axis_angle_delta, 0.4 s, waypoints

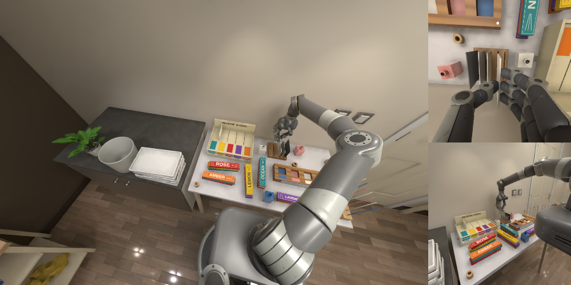R 740 -131 185, 0 0 -100, 0 100 0, 0, tips 0 -12 176, 30 9 178, 0 9 178, -30 10 178. Base. Camera 13 173 950, 59 14 -79, 22 -97 0

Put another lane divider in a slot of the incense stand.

position: -2.7 15.1 3.0; rotation: 0.94 -0.33 -0.02 2.6; thumb: 0.0 1.1 -0.5; index: 0.0 -0.7 -0.3; middle: 0.0 -0.7 -0.3; ring: 0.0 -0.6 -0.2
base: 0.0 0.0 0.0
